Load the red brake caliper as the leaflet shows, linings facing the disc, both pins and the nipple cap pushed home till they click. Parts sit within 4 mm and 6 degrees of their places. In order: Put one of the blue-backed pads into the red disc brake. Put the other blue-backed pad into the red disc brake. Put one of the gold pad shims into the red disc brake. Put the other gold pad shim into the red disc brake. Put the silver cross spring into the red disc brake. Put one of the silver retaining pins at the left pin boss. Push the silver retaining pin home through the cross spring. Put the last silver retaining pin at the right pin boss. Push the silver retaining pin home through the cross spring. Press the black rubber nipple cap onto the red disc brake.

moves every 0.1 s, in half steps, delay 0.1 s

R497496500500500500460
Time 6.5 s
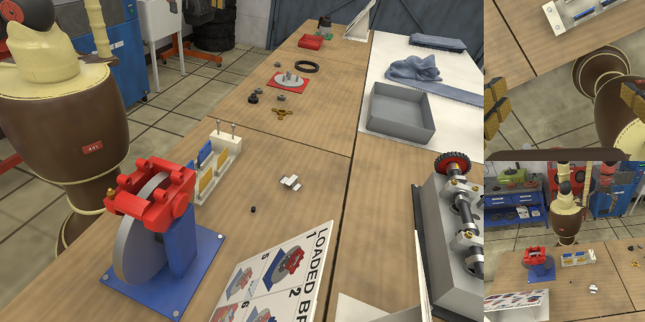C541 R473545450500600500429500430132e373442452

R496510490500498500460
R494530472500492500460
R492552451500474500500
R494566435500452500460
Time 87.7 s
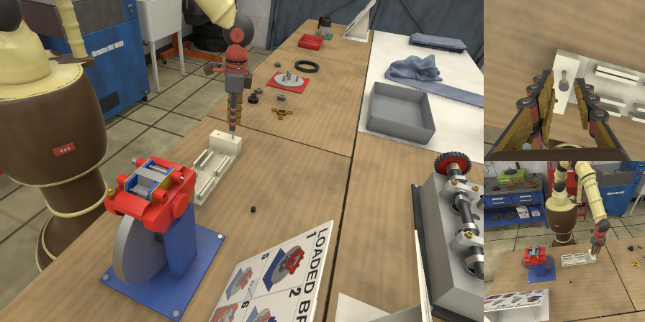C541 R500621435500600501492501400026e418486442

hold
hold
hold
hold
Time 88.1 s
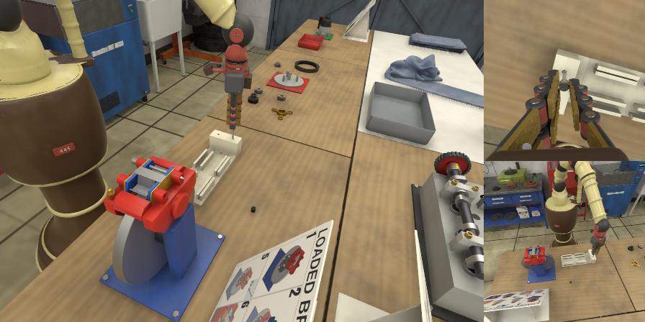C541 R500621435500600501492501400012e418485442

hold
hold
hold
hold
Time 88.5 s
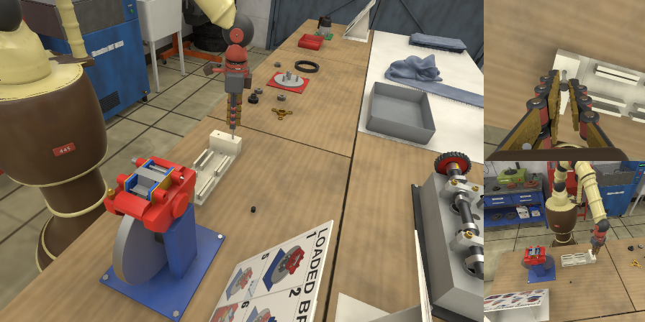C541 R500621435500600501492501400011e418485442

hold
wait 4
R496470501
R496444501
R497426500
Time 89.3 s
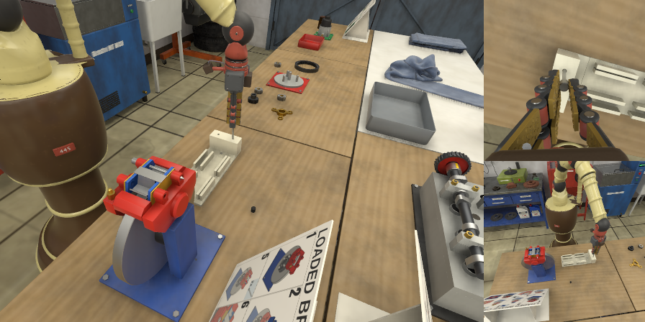C541 R501618435500600501492501400010e417485442

R493426499
R491416492500500497500
R484406482499502493500
R468406461498508482500
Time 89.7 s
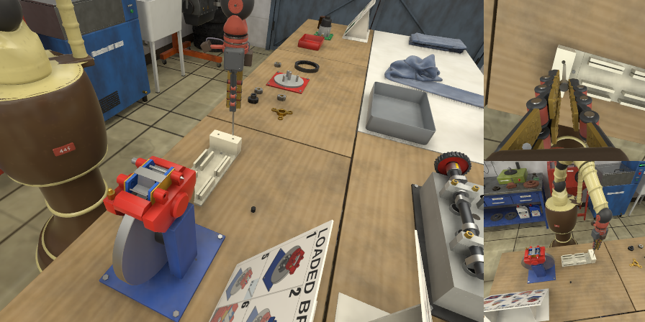C541 R500602434502600500492501400010e410476442

R454416444495512470500
R446430430494514460500
R441442426492516456500
R441458423491516455500
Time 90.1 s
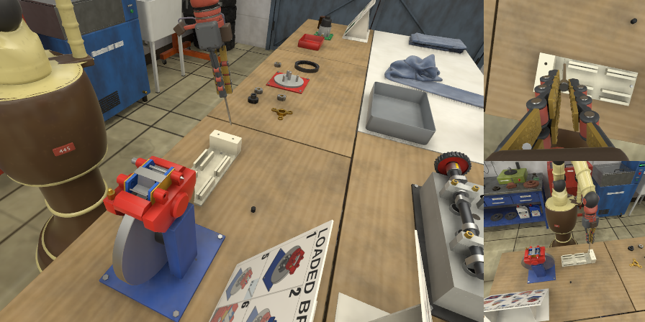C541 R491586422525597496483501401010e389462440

R440466421488518455500
R438474420485518455500
R438478420485518455500
R437482419485518455500
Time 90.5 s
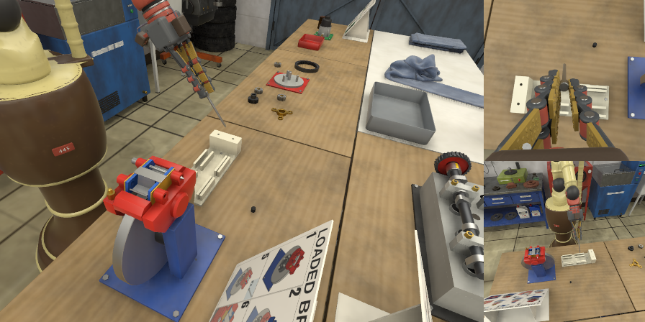C541 R478580406554582484471500404010e366455440

R435486414485518455500
R438488414488512458500
R445490424494504460500
R448492430495496459500
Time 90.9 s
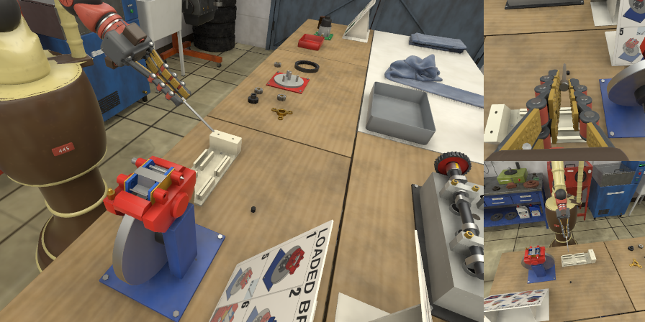C541 R466577390575560472463503407010e354455440

R444496428495490456500
R438498426492488453500
R434500424487486453500
R430500420483486455500
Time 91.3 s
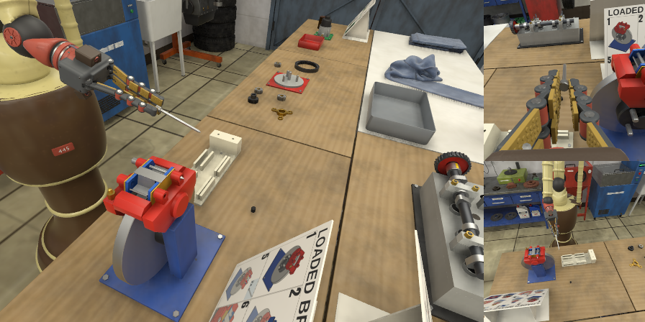C541 R454576375592533477472510404010e356460430

R428502416478490459500
R424506415480500466500
R421510415483512478500
R419514417489520486500
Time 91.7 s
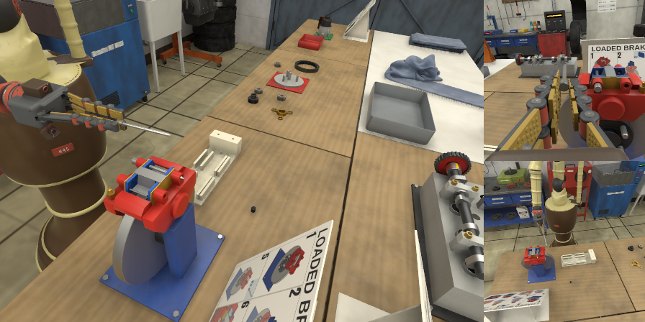C541 R439577358598505478478503402010e357474408

R419518423494524494500
R430520440499522499500
R449518467500516500500
R469514489
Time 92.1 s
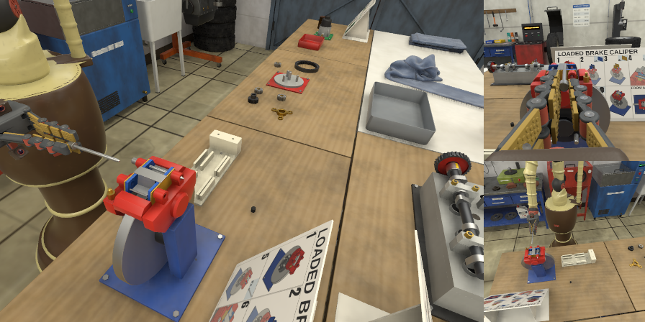C541 R424581345594499465465500406010e351481399

R486508497
hold
hold
hold
